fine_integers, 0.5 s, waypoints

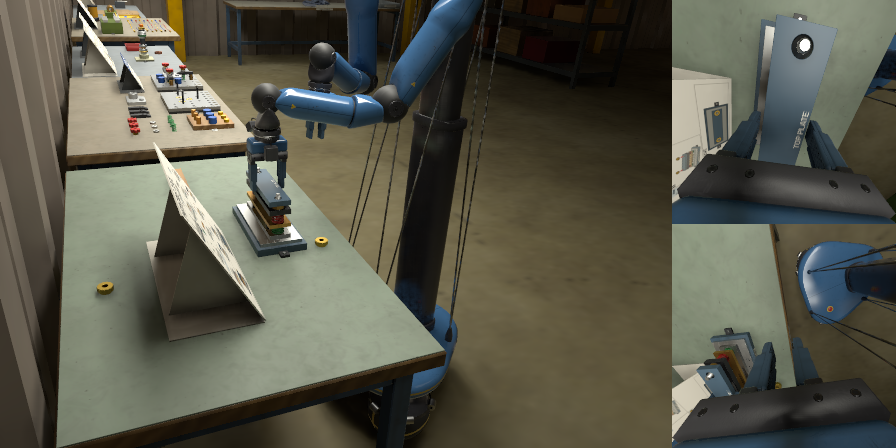R 293 -116 200, 11 5 -99, -97 24 -9, 26. L 538 12 137, 0 0 -100, -97 26 0, 64. Base. Camera 1240 1159 691, -57 -69 -44, -79 61 5
29269,-11606,19969,-18686,23798,-436,2626,53815,1220,13683,-19104,24926,46,6390,0,0,0

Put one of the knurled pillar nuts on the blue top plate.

29267,-11619,19973,-18697,23811,-441,2626,53629,1513,15141,-19106,24922,52,6381,13,-2,-3
